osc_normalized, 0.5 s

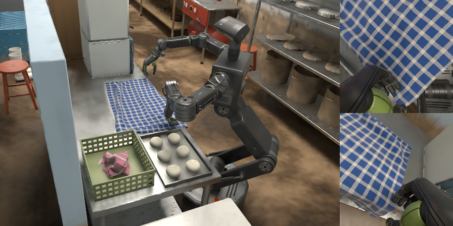R 600 -199 850, -12 -7 -99, 81 58 -14, 32, tips 15 24 124, 21 70 125, 4 70 125, -13 70 122, -28 72 109. L 225 237 851, -57 -41 -71, -59 -40 70, 31, tips 15 -24 124, 21 -70 125, 4 -70 125, -12 -70 121, -28 -72 109. Camera -194 1588 1804, 28 -79 -55, -93 -37 7

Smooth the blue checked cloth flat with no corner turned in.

[-0.007, 0.002, 0.221, 0.000, 0.000, 0.000, 0.34, 0.000, 0.000, 0.000, 0.000, 0.000, 0.000, 0.000, 0.000, 0.000, 0.000, 0.000, 0.000, 0.000, 0.000, 0.000, 0.085, 0.059, 0.206, 0.000, 0.000, 0.000, 0.35, 0.000, 0.000, 0.000, 0.000, 0.000, 0.000, 0.000, 0.000, 0.000, 0.000, 0.000, 0.000, 0.000, 0.000, 0.000]
